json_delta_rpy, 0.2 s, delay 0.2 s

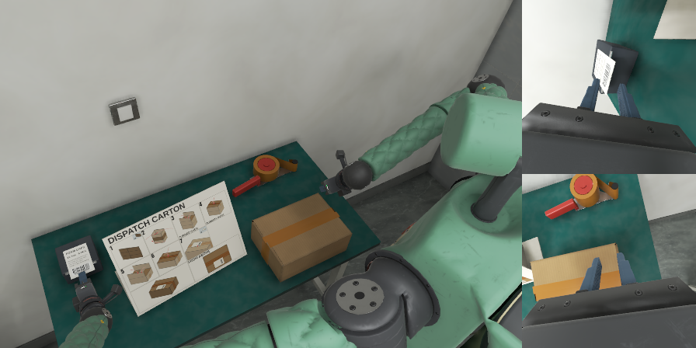R 535 -245 221, 52 -11 -85, -20 -98 1, 29. L 806 553 91, 91 -17 -37, -37 7 -93, 33. Base. Camera -5 591 1375, 48 -45 -75, -65 -76 5

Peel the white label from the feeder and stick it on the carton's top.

{"left": {"position": {"x": 14.1, "y": -2.9, "z": -0.9}}}
